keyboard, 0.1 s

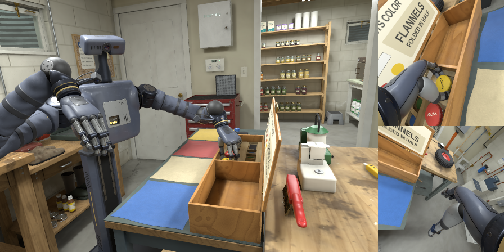R -261 185 589, 0 100 0, 78 0 -62, 96, tips 15 -12 123, 21 106 124, 4 106 125, -13 107 122, -28 104 102. L 132 379 897, 0 100 0, -44 0 90, 45, tips 16 -17 124, 24 -76 125, 7 -77 125, -10 -43 56, -22 -42 51. Base. Camera 432, -2 25 97, 100 7 0

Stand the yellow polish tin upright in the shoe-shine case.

L> z3 thumb 0 1 0 index 0 -1 0 middle 0 -1 0
